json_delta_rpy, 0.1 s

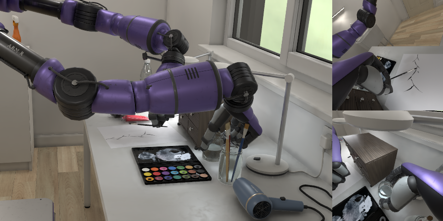R 898 -478 59, -35 33 -88, 87 47 -16, 65, tips 26 36 217, 41 127 220, 11 129 219, -18 74 98, -39 73 89. L 747 -290 64, 6 -6 -100, 52 86 -2, 0, tips 29 -73 196, 32 -92 198, 12 -79 110, -17 -76 98, -38 -73 89. Camera 358 -1787 623, 25 92 -31, 97 -25 5

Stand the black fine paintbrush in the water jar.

{"right": {"grip": 0.30}, "left": {"position": {"x": 0.9, "y": -4.0, "z": 6.0}, "rotation": {"roll": -1.3, "pitch": -2.3, "yaw": 0.0}}}
